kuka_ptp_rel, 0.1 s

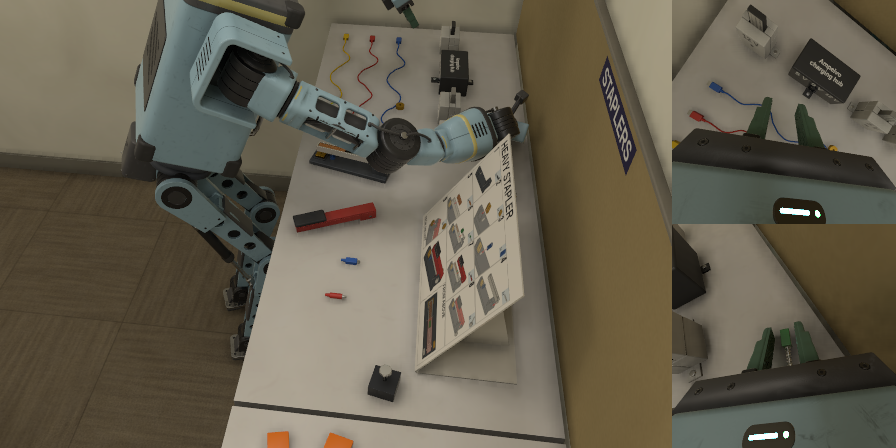R joints 84 21 -60 47 -83 43 -52, 730 -136 26, 46 63 -62, 80 -60 -1, 29. L joints 90 48 -62 113 -128 89 58, 568 239 164, 51 1 -86, 3 -100 1, 33. Torso joints 426. Base. Camera -9 -1381 1087, 15 68 -72, 98 -21 0

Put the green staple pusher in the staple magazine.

R: PTP_REL {A1 0.04, A2 -0.15, A3 0.02, A4 -0.25, A5 0.04, A6 0.01, A7 -0.14}
